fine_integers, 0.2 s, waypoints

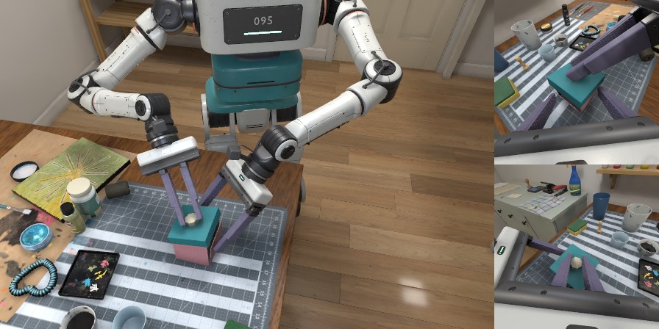R 567 -222 121, 75 23 -61, 15 -97 -19, 27. L 562 -186 64, 28 -65 -70, -92 -39 0, 104. Base. Camera 1038 -154 767, -69 8 -72, 13 99 -1
56712,-22249,12112,-26283,-774,-12381,2659,56208,-18618,6376,21391,-14169,8936,10418,0,0,0

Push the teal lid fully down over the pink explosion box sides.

56850,-21958,12116,-26363,-827,-12391,0,56071,-18902,6375,21388,-14169,8945,10414,-24,2,-1
